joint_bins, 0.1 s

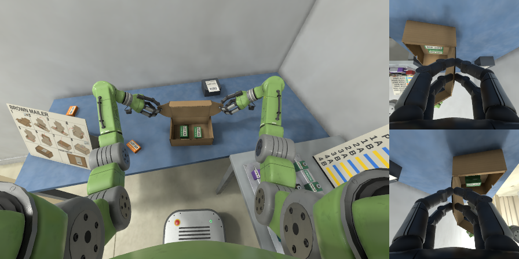R joints 17 21 47 30 89 -121 -138, 642 -173 174, 17 71 -68, -98 19 -5, 0, tips 18 -7 146, 18 6 146, -18 7 146, -18 -8 147. L joints 17 22 39 41 92 -125 -133, 638 177 173, 18 -71 -68, 98 20 5, 0, tips 18 6 143, 18 -4 143, -18 -7 146, -18 6 146. Torso joints 736. Base. Head -2 56. Camera 106 -2 770, 56 -2 -83, -3 -100 0

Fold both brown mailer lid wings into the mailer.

127 111 140 139 123 132 138 1 128 128 128 128 128 128 128 128 128 128 128 128 127 112 137 141 122 133 138 1 128 133 131 128 121 133 128 121 133 128 135 133 128 128 128 128 128 128
